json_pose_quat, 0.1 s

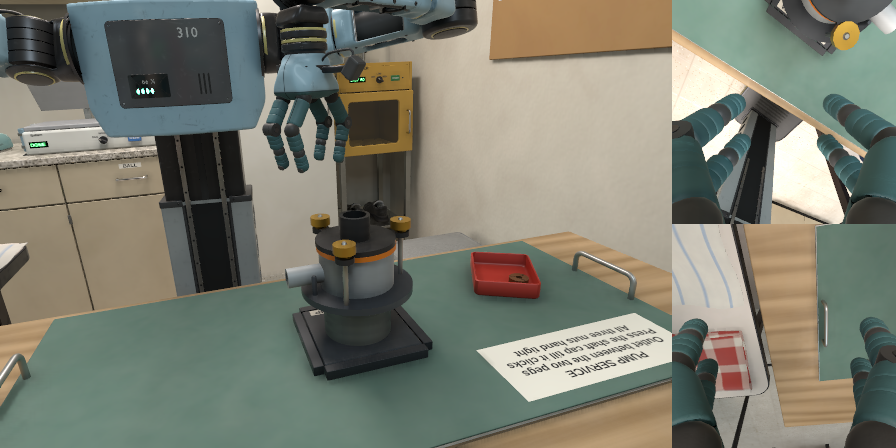R 470 -234 243, 0 0 -100, 0 100 0, 112, tips 19 -66 131, 19 66 131, -19 66 131, -19 -66 131. L 367 211 215, 1 0 -100, 65 -76 1, 58, tips 19 37 131, 19 -37 131, -19 -36 131, -19 37 131. Base. Camera 966 146 322, -93 15 -33, 17 98 -4
{"right": {"position": [0.470, -0.234, 0.243], "rotation": [0.001, 0.000, -1.000, 0.000], "gripper": 0.112, "thumb": [0.019, -0.066, 0.131], "index": [0.019, 0.066, 0.131], "middle": [-0.019, 0.066, 0.131], "ring": [-0.019, -0.066, 0.131]}, "left": {"position": [0.367, 0.211, 0.215], "rotation": [0.002, 0.937, 0.348, 0.006], "gripper": 0.058, "thumb": [0.019, 0.037, 0.131], "index": [0.019, -0.037, 0.131], "middle": [-0.019, -0.036, 0.131], "ring": [-0.019, 0.037, 0.131]}, "base": [0.000, 0.000, 0.000]}

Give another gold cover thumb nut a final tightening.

{"right": {"rotation": [0.001, 0.000, -1.000, 0.001]}, "left": {"position": [0.319, 0.215, 0.229], "rotation": [-0.002, 0.844, 0.536, 0.002], "middle": [-0.019, -0.037, 0.131]}, "base": [0.000, 0.000, -0.001]}
